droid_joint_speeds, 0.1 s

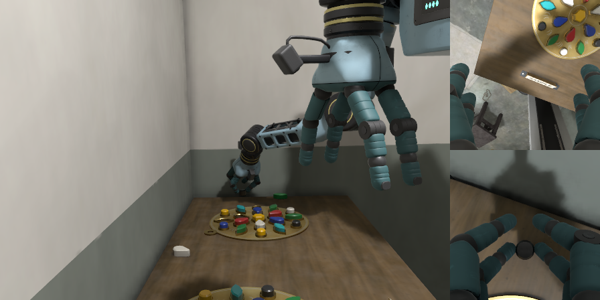R joints 7 5 65 73 -30 -46 132, 239 -688 58, -4 -64 -77, -100 6 0, 16, tips 19 -16 131, 19 16 131, -19 18 131, -19 -19 132. L joints 73 43 -83 110 -103 90 -24, 431 136 289, 0 0 -100, 0 -100 0, 112, tips 19 66 131, 19 -66 131, -19 -66 131, -19 66 131. Torso joints 871. Base. Camera 702 488 374, -33 -93 -15, -94 33 -4

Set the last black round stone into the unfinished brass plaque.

[-0.48, -0.55, -0.26, 0.71, 0.33, 0.07, -0.30, 0.85, 0.000, 0.000, 0.000, 0.000, 0.000, 0.000, 0.000, 0.000, 0.000, 0.000, 0.000, 0.000, 0.00, -0.01, 0.00, -0.01, 0.00, 0.00, 0.00, 0.00, 0.000, 0.000, 0.000, 0.000, 0.000, 0.000, 0.000, 0.000, 0.000, 0.000, 0.000, 0.000, 0.002, 0.000, 0.000, 0.00]
